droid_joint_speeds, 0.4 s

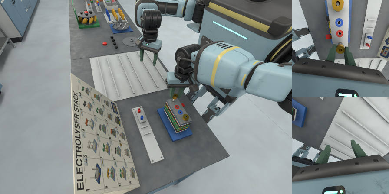R joints 98 49 -81 123 90 -96 37, 381 -198 184, 1 1 -100, 60 -80 0, 65. L joints 119 21 -108 113 99 -73 154, 376 53 156, 0 0 -100, 91 -41 0, 26. Torso joints 495. Base. Camera 713 333 619, -35 -54 -76, -88 48 6

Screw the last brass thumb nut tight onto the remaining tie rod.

[0.00, 0.00, 0.00, 0.00, 0.00, 0.00, 0.00, 0.41, -0.04, -0.01, -0.03, 0.00, -0.05, 0.03, 0.02, 0.80, 0.000, 0.000, 0.000, 0.000]
